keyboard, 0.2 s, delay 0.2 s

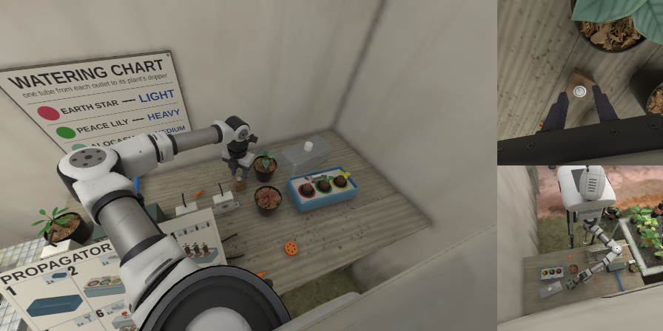R -37 583 477, 0 100 0, 88 0 -47, 40. Base. Camera 1465, 0 74 67, 100 0 0

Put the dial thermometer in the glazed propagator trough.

> a1 f10
